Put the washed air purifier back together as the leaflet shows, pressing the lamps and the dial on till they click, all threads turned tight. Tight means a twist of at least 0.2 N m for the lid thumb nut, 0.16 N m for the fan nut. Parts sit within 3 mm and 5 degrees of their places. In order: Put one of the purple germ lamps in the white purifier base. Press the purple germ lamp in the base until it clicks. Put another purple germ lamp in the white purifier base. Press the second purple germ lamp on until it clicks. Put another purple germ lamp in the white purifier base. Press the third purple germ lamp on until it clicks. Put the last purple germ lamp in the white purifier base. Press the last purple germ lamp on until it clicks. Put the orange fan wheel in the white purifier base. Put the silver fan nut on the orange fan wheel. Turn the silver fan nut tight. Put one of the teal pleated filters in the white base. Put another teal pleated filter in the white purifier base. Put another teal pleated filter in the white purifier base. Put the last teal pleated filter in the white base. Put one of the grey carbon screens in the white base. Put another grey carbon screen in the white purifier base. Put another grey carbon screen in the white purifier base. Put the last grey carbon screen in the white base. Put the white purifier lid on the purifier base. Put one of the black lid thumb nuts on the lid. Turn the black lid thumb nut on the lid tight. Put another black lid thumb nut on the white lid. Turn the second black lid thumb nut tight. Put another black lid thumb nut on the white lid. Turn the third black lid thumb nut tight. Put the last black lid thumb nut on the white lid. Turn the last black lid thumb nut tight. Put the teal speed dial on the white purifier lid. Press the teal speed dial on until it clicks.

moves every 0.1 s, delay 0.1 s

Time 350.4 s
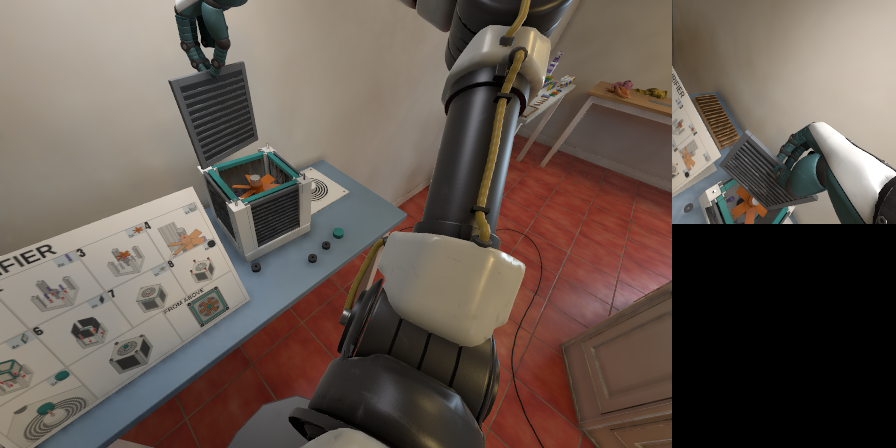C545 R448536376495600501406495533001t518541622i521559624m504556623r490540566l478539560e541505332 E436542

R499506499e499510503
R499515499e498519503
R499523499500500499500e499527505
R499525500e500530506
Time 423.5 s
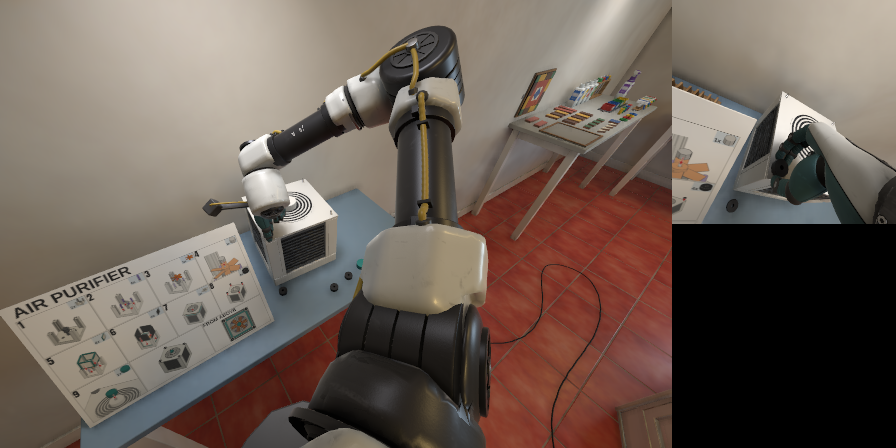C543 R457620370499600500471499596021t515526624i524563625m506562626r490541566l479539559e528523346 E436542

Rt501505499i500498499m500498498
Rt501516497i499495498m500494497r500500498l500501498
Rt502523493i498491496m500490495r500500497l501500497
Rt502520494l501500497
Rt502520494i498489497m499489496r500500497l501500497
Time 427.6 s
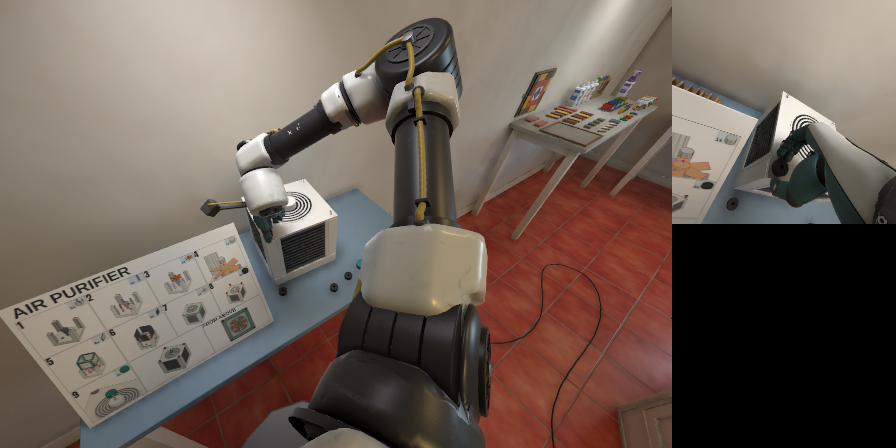C543 R457619369500600500471500596031t515524624i523570625m506570625r490540566l479539559e526521345 E436542

hold
Rm500499500
Rt500504500i500496500m500495500
Rm500495500
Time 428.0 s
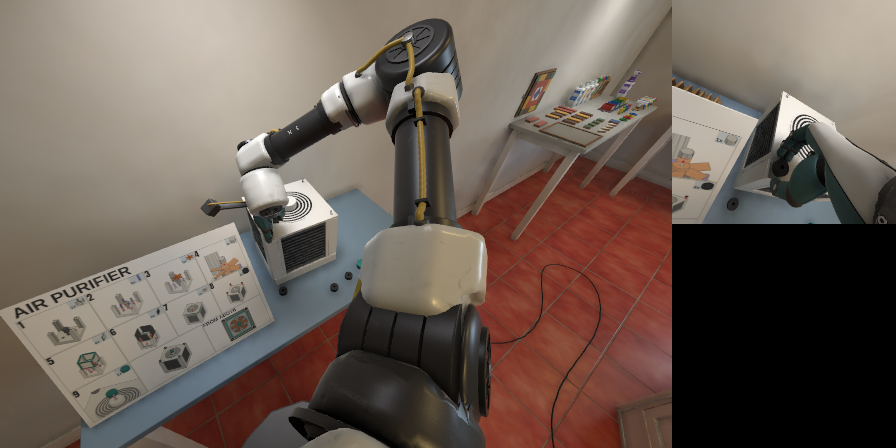C543 R457620369500600500471500596030t515524624i523570625m506569625r490540566l479539560e527521346 E436542

Rt500504500i500496500m500495500
Rt500504500i500496500m500495500
Ri500496500m500495500
Rt500499500i500496500m500500499
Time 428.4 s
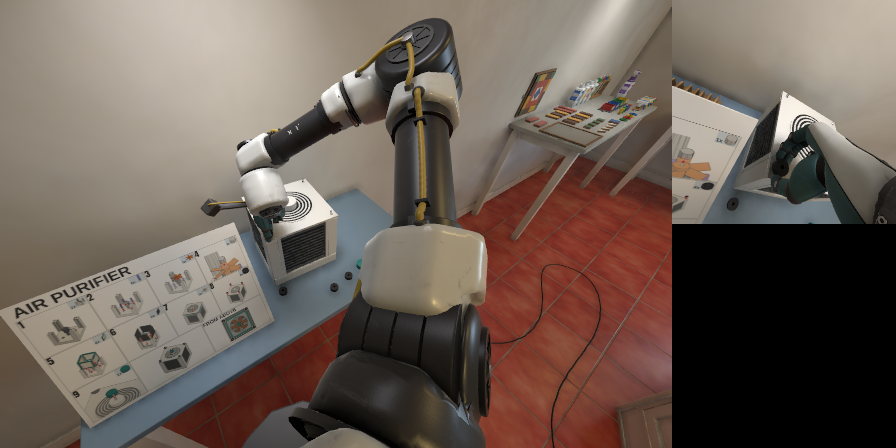C543 R457620369500600500471500596021t515528624i523564625m506564626r490540566l479539560e527521346 E436542

Rt500502500i501500500m500498499
Rt501514496i499495498m500493497r500500499l500501498
Rt502524492i498491496m499488495r500500497l501500497
Rt502521493i498491497m499489496l501501497
Rr500500497l501501497
Rm500489496r500500497
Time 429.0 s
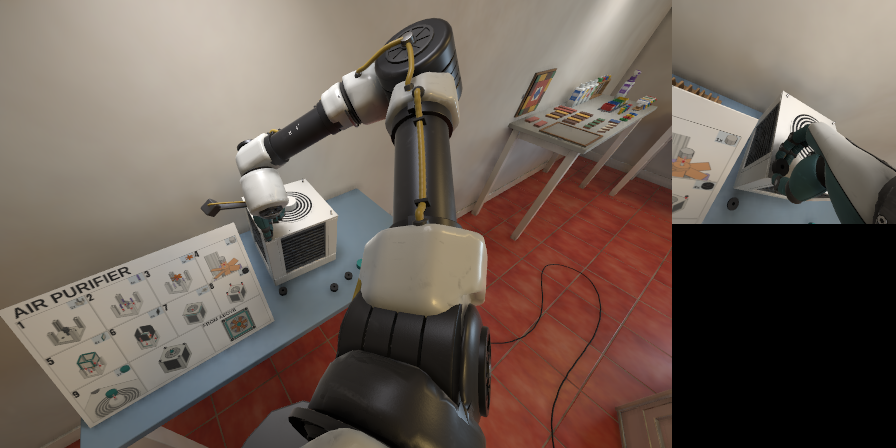C543 R457620369500600500471500596018t515530624i523563625m506563625r490540563l479539557e526521346 E436542

R499498499500504500500r500500497l500500498
R499498499500510500500r500500497l500500498
R499498499500517500500
R499498499500523500500t503521493i499490497m499489495r500501497l500501498
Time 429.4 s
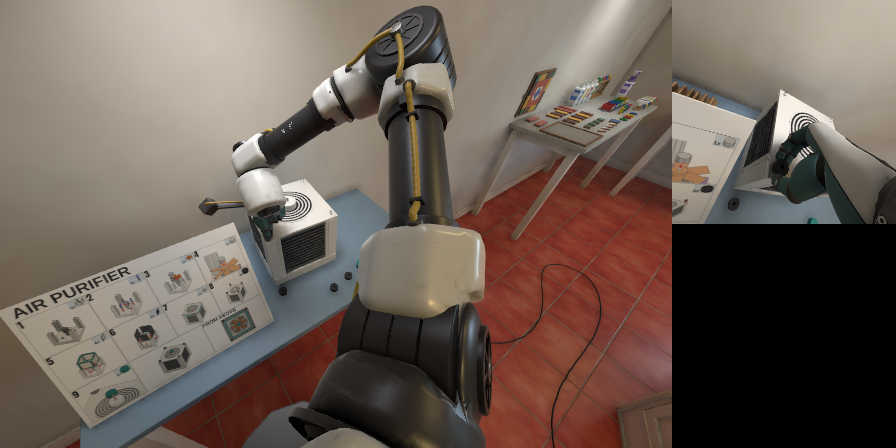C543 R457620369500600500478500597018t515530624i523563625m506562625r490540560l479540554e521517344 E436542

R499498499500526499500
R499498499500528499500t503523492m499488495l500501498
R500498499501528500500t503524492i498490497r499501499
R500498499501528500500t504527490i498488496m500486494l500501499
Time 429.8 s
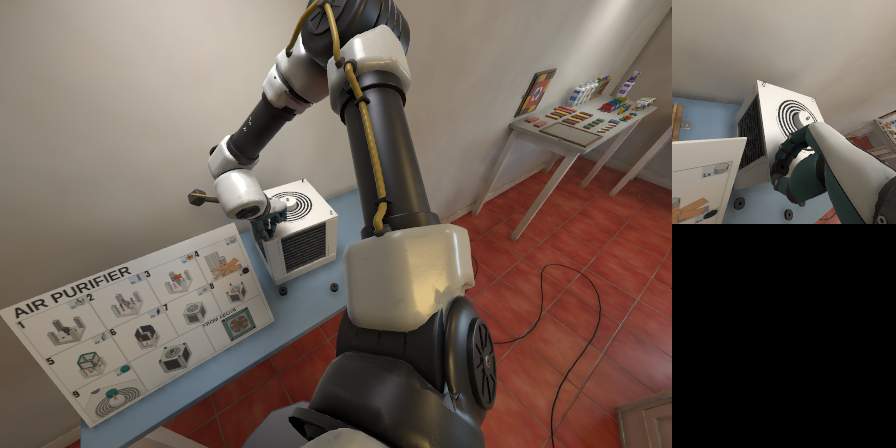C543 R457620369501600500515500599017t515530624i524562625m506562625r490541557l478541552e502509339 E436542

R500498498500520500500t504528489i498487496m500485494r500501499
R500498498500509500500i498487495m500485493r500501499
hold
hold
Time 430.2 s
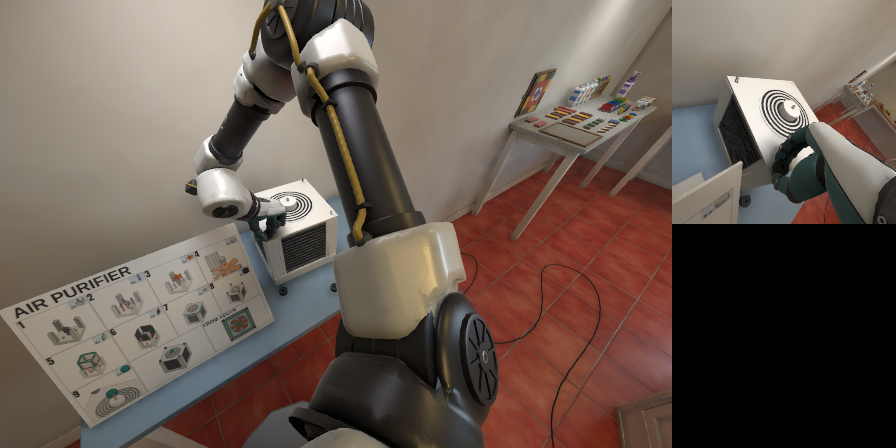C543 R457620369501600500543499590017t514531624i523562625m506563626r490542556l478542551e493509336 E436542

Rt502518494i499492497m499490496
Rt501505499i500498500m500497499
Rt500499500i500501500m500501500
Rt500497500i500503500m500503500
R500499499t500495500i500505500m500506500r500500501
Rt501494500i500506500m500506499r500499502l500500503
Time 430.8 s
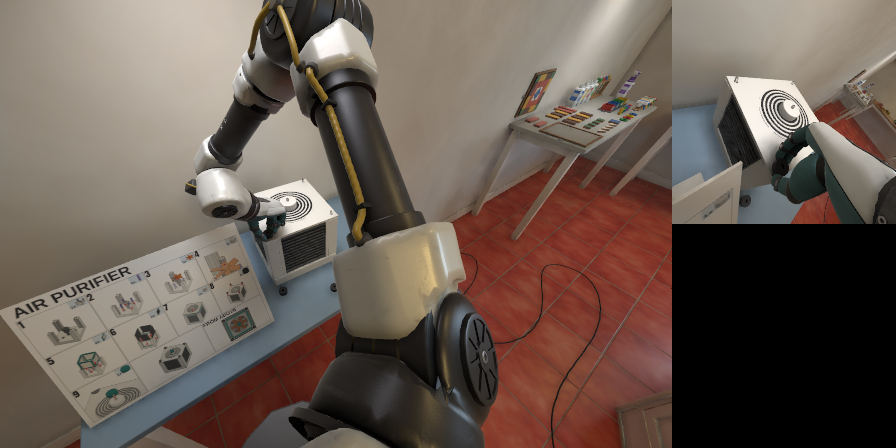C543 R457620369501600500543499590021t514529624i524565625m507565626r490543556l478542551e493509336 E436542

Rt501496500i500503500r500498506l501498505
Rm500501500r500499504l501498506
R501498499500495500500m500499500
R501498499499478500500r500500502l500500502
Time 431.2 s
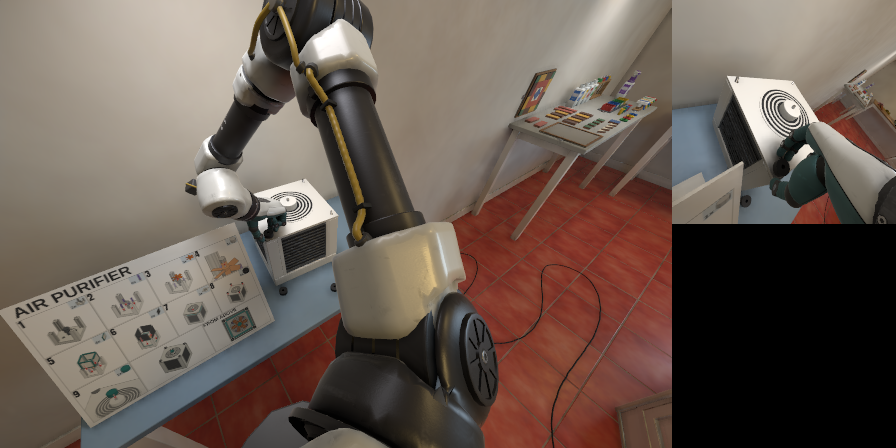C543 R457620369501600500543499590032t515524624i524570625m507571625r490541561l479540556e493509337 E436542

R501498499499462500500l500500502
R502498498500461501500t500501500r500500502
R501498499501467501500r500500502
R500499499500471500500r500500502l500499501
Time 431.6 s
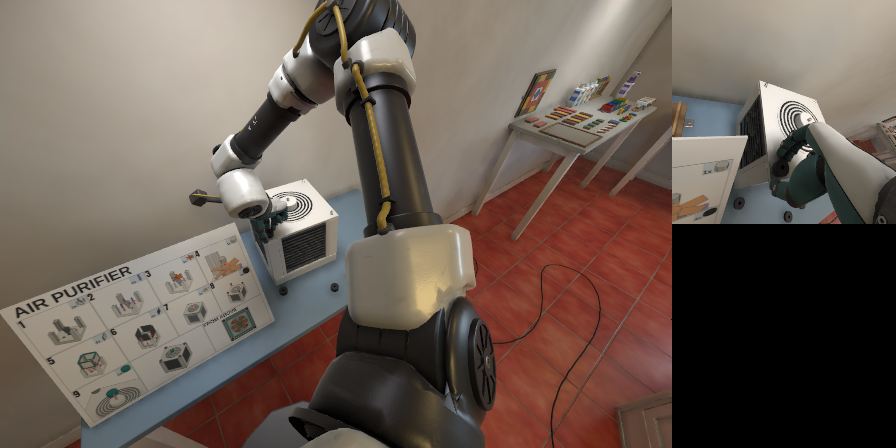C543 R458620370501600499500501600031t515523624i524569625m507570625r490541563l478540559e509511341 E436542

R500499499500481500500r500500502
R500499499501492501500
Rl501500500
hold
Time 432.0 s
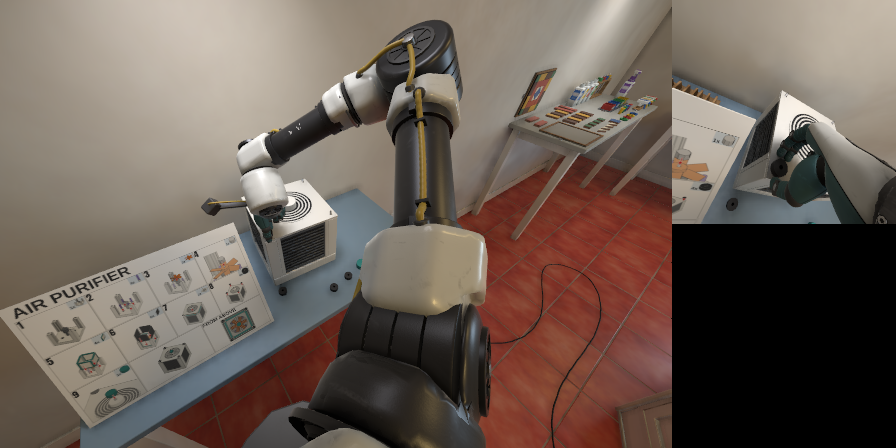C543 R457620370500600500471500596030t515524624i524569625m507570625r490541565l478539560e527522346 E436542

hold
hold
Rt500501500i500498500m500498500
Rt500504500i500496500m500495500
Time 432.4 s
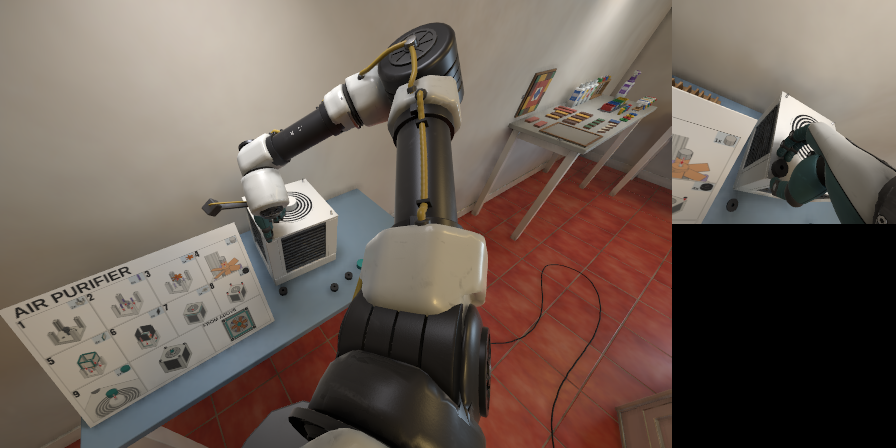C543 R457620370500600500471500596030t515524624i524569625m507570625r490541566l479539560e528522346 E436542

Ri500496500
Rt500504500i500496500m500495500
Rt500499500i500496500m500495500
Ri500496500m500495500
